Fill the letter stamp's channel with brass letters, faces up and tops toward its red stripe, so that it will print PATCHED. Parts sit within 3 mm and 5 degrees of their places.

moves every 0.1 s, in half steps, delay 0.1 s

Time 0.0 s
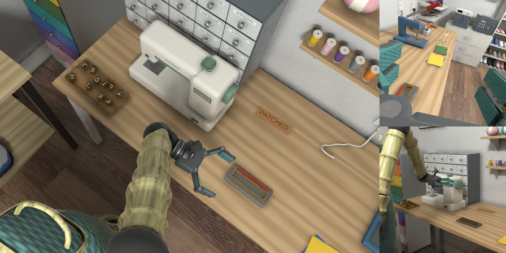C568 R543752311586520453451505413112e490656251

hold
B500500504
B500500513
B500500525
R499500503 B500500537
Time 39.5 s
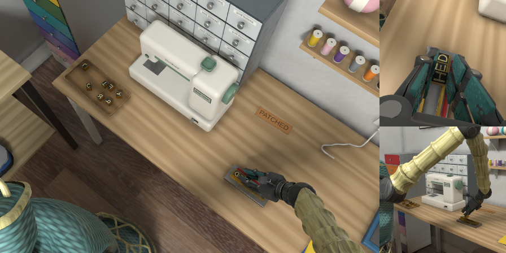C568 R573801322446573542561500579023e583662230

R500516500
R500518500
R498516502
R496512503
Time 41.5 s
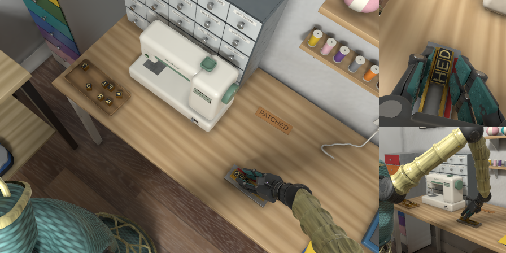C568 R573807323446573542561500579034e586666231

R487468507500498498500
R465472520500496498500
R441480537498492498500
R415490554498488498500
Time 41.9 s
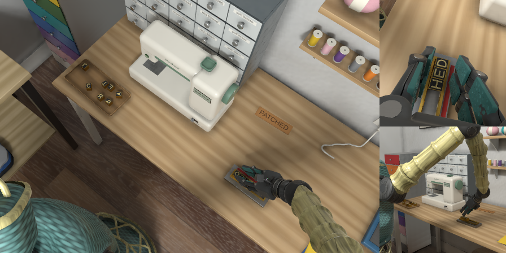C568 R569800325446573541560499580034e582661232

R395496568498488498500e489490571
R389498571498486498500e486492581
R387498569498486498500e481492588
R387498571498486498500e477494592
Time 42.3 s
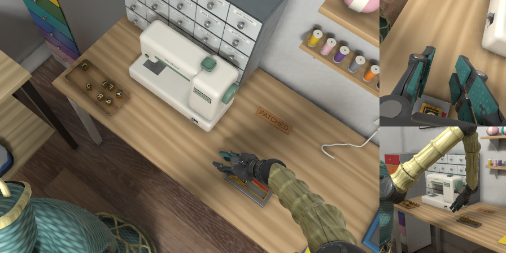C568 R548799338444575534552500586034e579658248

R383498573500486498500
R385500573500486498500
R387498571500486496500
R387498571500486496500
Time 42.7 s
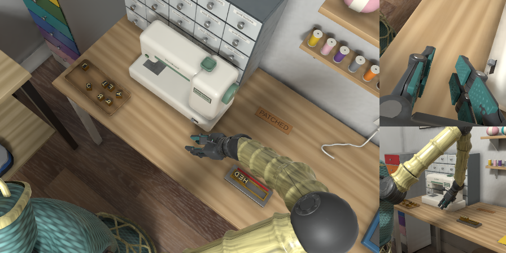C568 R523799354442577526542500591034e572657271

R385498573500486498500
R387498573500486498500
R385498573500486498500
R385498573500486498500
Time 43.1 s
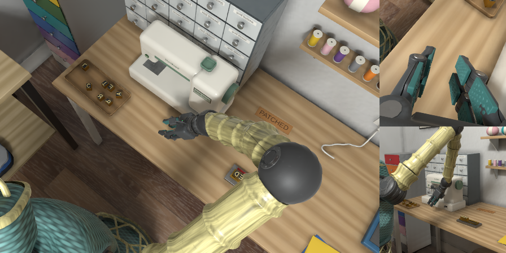C568 R497800369442579519531500595034e557655293

R385500573500486498500
R387500573500486498500
R385498573500486496500e410510578
R385498573500486496500e407512573
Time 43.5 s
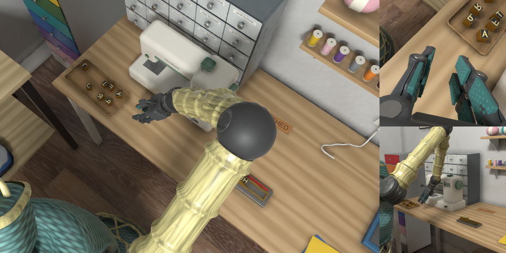C568 R472800384442581512521501598034e538656314

R387498573502486498500e401514569
R387502573502488498500e400520565
R387504573500488496500e398526560
R387508573500486496500e396532558
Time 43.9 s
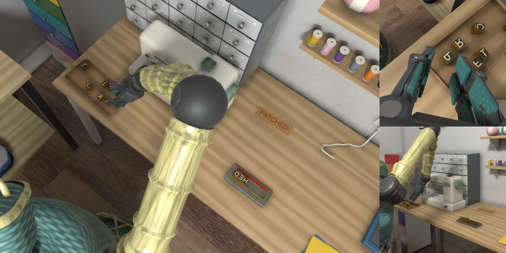C568 R447800400443582505510501600034e515659329

R389512571502486498500e397538554
R399512567502488498500e406540545
R417512555502490498500e425538535
R445508536502494498500e459528523
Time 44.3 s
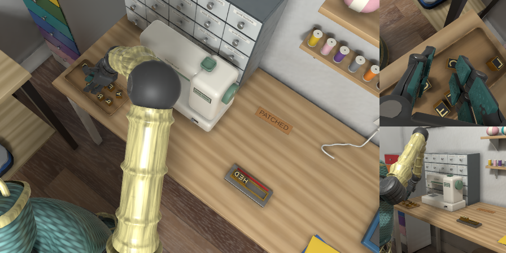C568 R422803414445584499499501600034e492667341

R474504519502498500500e490518513
R491502507e505510507
hold
hold
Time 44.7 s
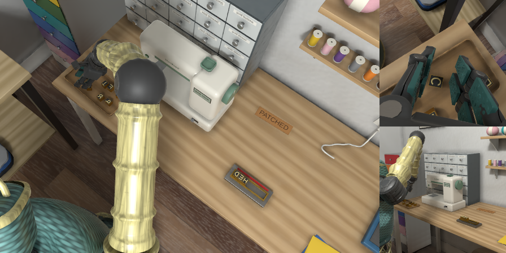C568 R414804419446584497496501600034e486672344

hold
hold
hold
R502500502
R504500502
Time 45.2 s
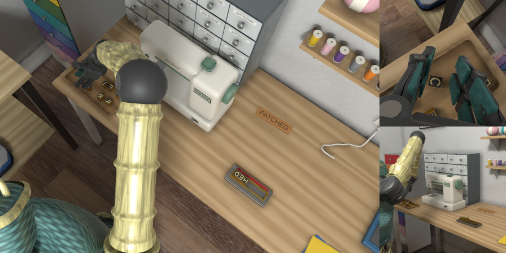C568 R414804419446584498496500600034e486672344

hold
hold
hold
R498508496500498500500
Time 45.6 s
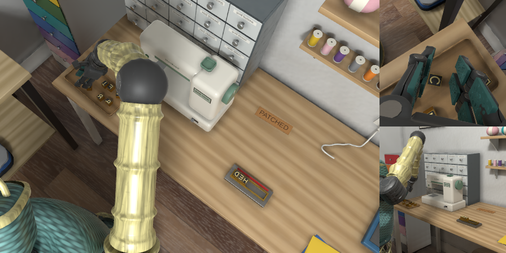C568 R415804420446584498496500600034e487672344

R501516492500496500500
R501524494500496500500
R500526498
R500524500
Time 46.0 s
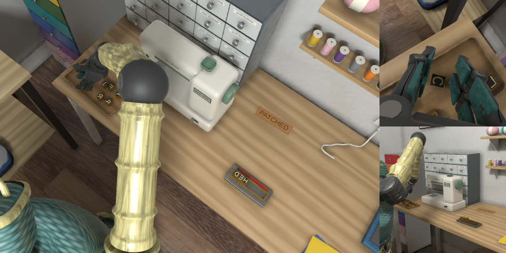C568 R415808418446584496494500600034e487674346

R500514500
R500506500
hold
R498500500500500500480
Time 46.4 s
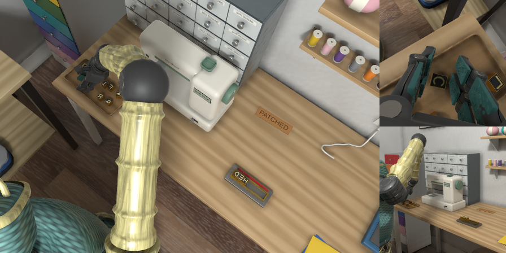C568 R415811419446584497494500600034e488676347

hold
R500500498
hold
hold
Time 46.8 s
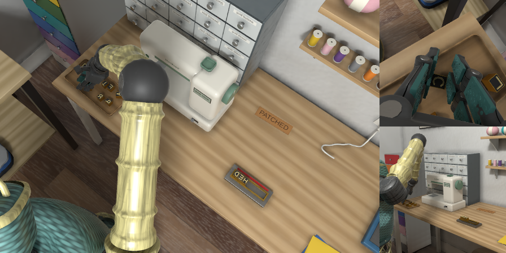C568 R415811418445584497494500600023e487676347

hold
hold
hold
R498500500
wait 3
R500488500
R500472500
R500456500
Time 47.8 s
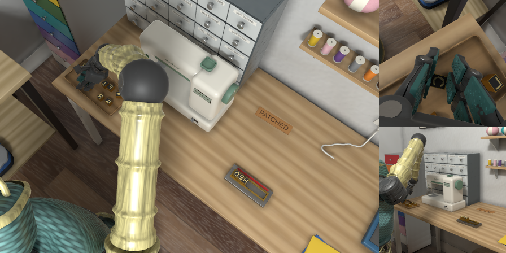C568 R415810418445584496494500600023e487676347

R500448498
R505454495500504500500
R515466492500510500500
R537482480500524500500
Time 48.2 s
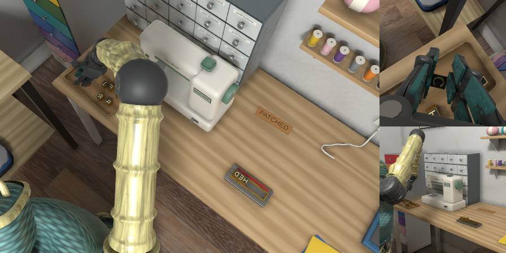C568 R415800418446584498496500600023e487668342

R560492467500540500500
R578498455500552500500
R591498450500560500500
R595500447500564500500
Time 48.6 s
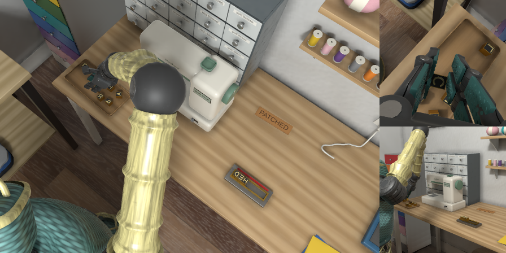C568 R430798410448584516529500596023e496659334

R595500445498564500500
R595498445498562500500
R595500447500562500500
R597502447500564500500e594500451
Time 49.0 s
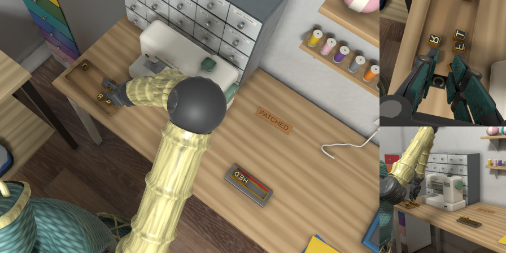C568 R451798399461584539570500571023e516653323

R597502445498564500500e584504452
R593498445498564498500e580508453
R595500445498564498500e572510456
R597500443500564500500e560508457
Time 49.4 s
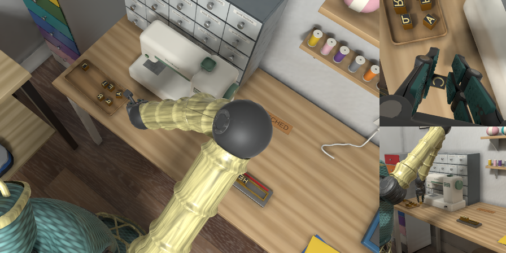C568 R472798387484584552596500530023e538654312

R597500443500564500500e547504459
R597500443500564498500e537502464
R595500443500564498500e528500467
R595500443498566498500
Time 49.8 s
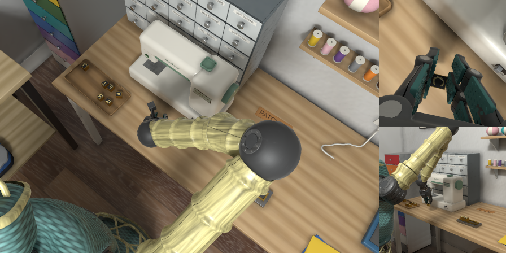C568 R494798374510584554598500482023e551656302

R597500443498566500500
R595500443500564500500
R598500441500566498500
R596500439498566498500e516496470
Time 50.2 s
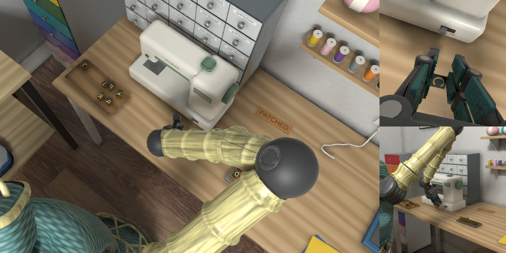C568 R516798361533584543578501437023e559656293

R594500439498564498500e516494468
R594498441500566498500e520498464
R596498441500566500500e525502461
R594500439500566500500
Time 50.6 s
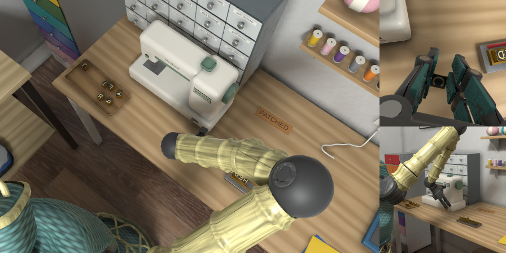C568 R537798347550584521539500408023e565656285

R594500439500564498500
R594500441498564498500
R592502438498566500500
R592504438500566498500
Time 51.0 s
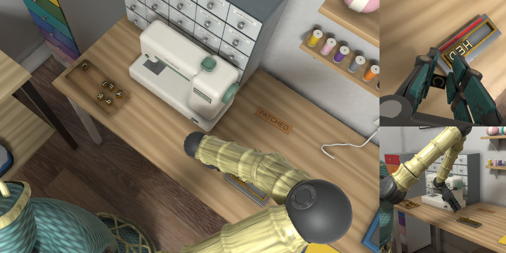C568 R558798333554584495491500400023e572658274

R591504442500564498500
R581506447500558498500
R567506458500548498500
R545504473500532498500
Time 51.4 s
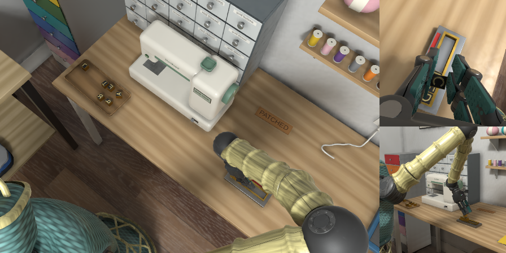C568 R576800320546584472448500414023e579662262

R523502491500516500500
R510500499500506498500
hold
hold
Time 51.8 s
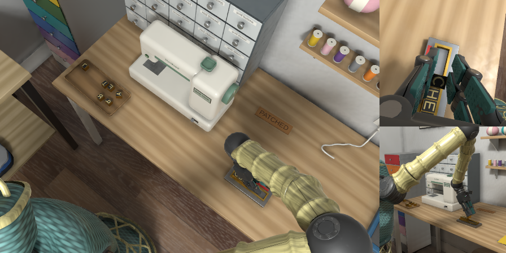C568 R581801317543584467439500421023e581663259

hold
hold
R500498502
hold
R500498502
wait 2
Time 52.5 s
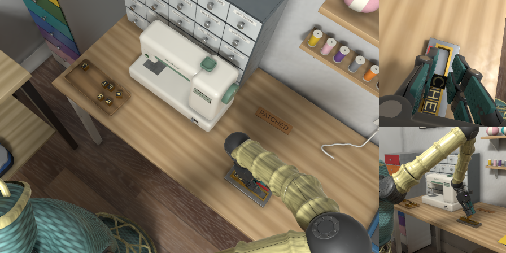C568 R581801317544584467439500421023e581663259

hold
R498502500
R496508502
R498514502
R500520500
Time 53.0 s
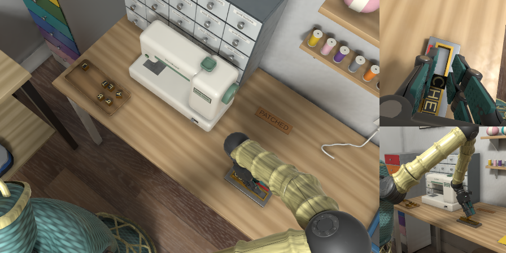C568 R581802318544584467439500421023e581664260

R498520500
R498518502
R496512503
R494508503
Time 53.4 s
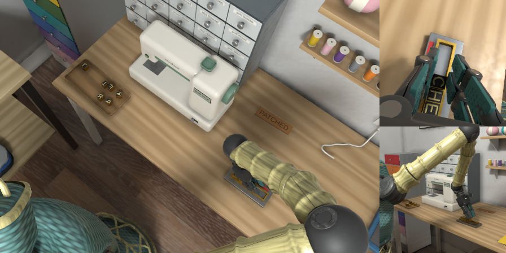C568 R580806318544584467439500421023e582666263

R496506502
R498504500
hold
hold
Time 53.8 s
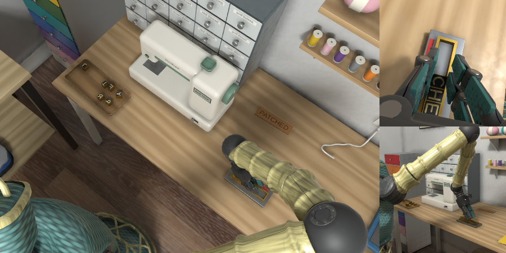C568 R580808318544584467439500421023e582667265

hold
hold
hold
R498498500
hold
hold
R498498500500500502511
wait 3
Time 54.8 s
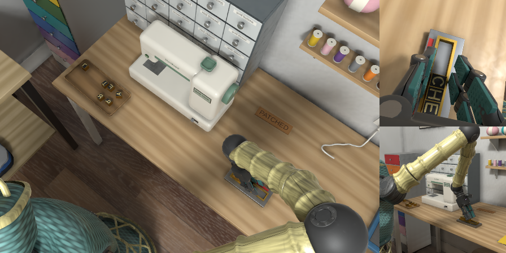C568 R580807318543584467439500421035e582667264

hold
R500500500
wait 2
R500492500
R498482500
R496472502e496490483
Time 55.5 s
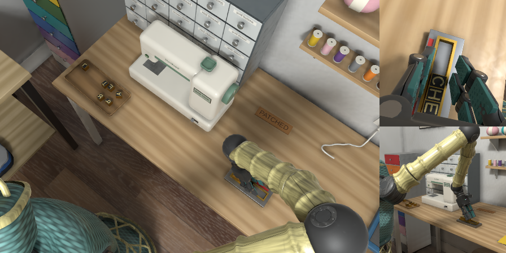C568 R580807318543584467439500421034e582667264

R489468507500494498500e493486487
R471472525500482498500
R449480542498468498500
R424488561498454498500
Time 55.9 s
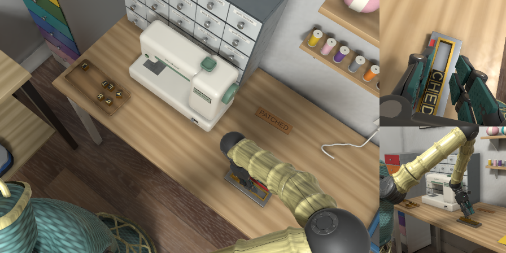C568 R577801320545584470444500417034e580663262

R404494575498444498500
R398498580498438496500
R395500582500438496500
R394500582500438498500
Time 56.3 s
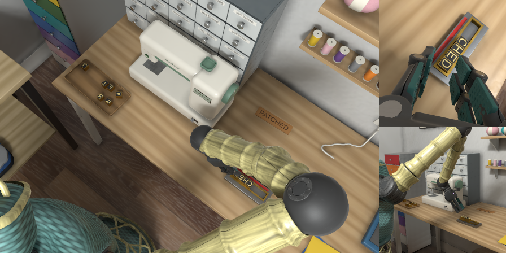C568 R558799335556582489481500402034e570658280

R394500582500436498500
R394500582502436498500
R394498582502436498500
R394498582502436498500
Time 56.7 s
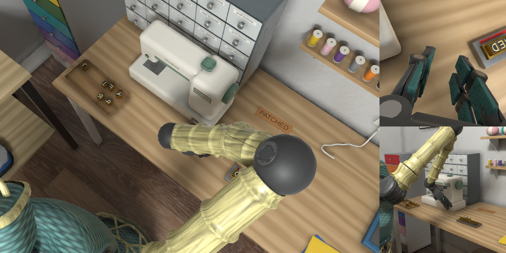C568 R534800353557581516528499404035e557656297

R394498580504436498500
R392500580504436498500
R392500580504436498500
R392498580504436498500
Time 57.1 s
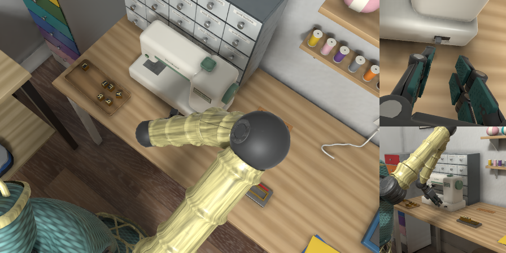C568 R510799370544579542569499428034e546657308

R392498580504436498500e472510533
R392498578504436500500e474512529
R392496578504436500500e481514528
R392498578506436501500e485518528
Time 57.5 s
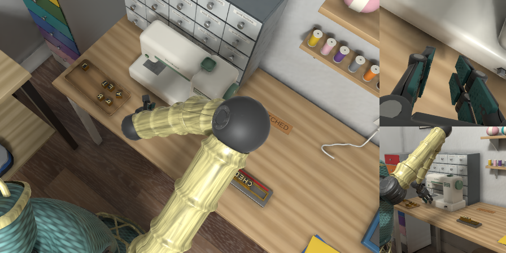C568 R486800387521578559595499468035e538659317

R392498578506436503500e484522530
R392500578504434502500
R394502576504436502500
R394508576506436503500
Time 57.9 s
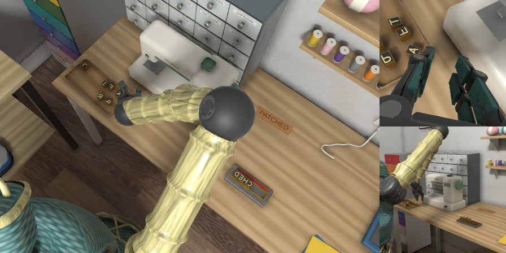C568 R462800403491576564599499515034e531662324

R396510574506436503500
R408510566504442502500
R423508555504452502500
R451506536502468502500
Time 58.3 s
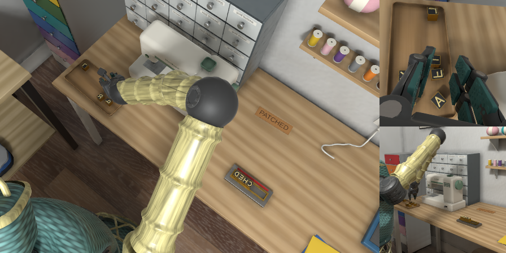C568 R439802418462574555582500558034e524671334

R478506519502484502500
R493502509502494502500
hold
hold
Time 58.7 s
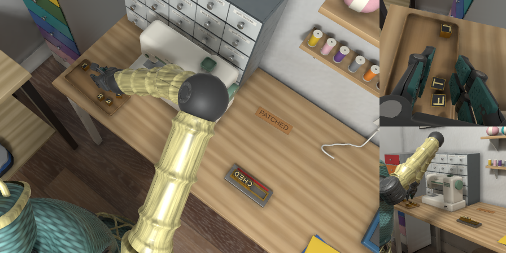C568 R432803423453573549572500570035e522675338

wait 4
R500500500
hold
hold
R500510500
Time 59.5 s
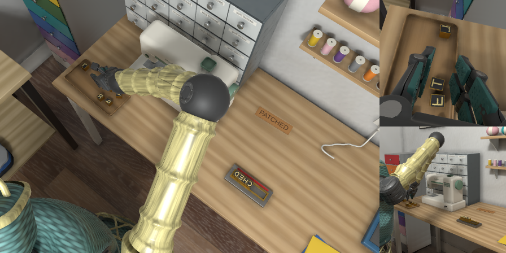C568 R432803423453573549572500570034e522675338

R500520502
R500526502
R500526502500498500500
R500522500
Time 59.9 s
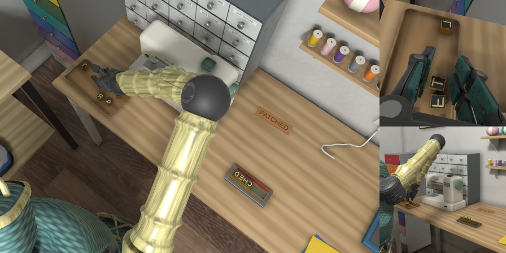C568 R432808424452573549572500570034e523679340

R500516500
R500508500
R500502500
hold
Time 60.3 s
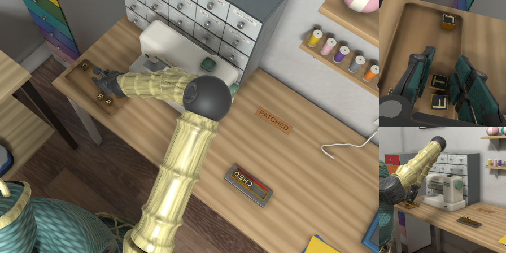C568 R432811424452573549571500570035e525683341

R500500500500500500480
hold
hold
hold
hold
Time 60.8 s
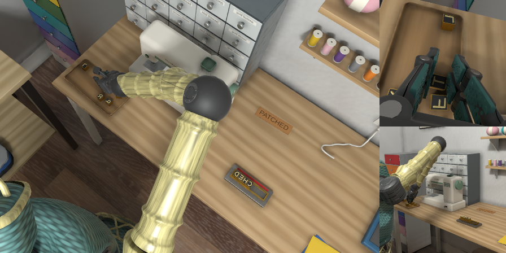C568 R432811424452573549571500570023e525683341

hold
R500486500
R500472500
R500456498
R500448498500502500500
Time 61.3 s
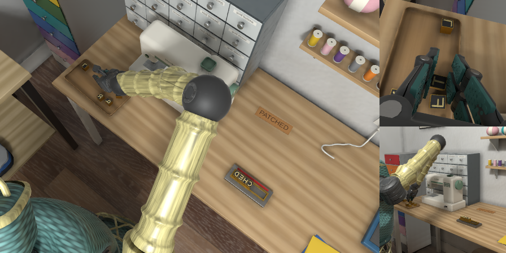C568 R432807424452573549571500570023e524680340

R505454495500504500500
R516466488500510500500
R544482471500524500500e520470470
R570494452500538500500e540476465
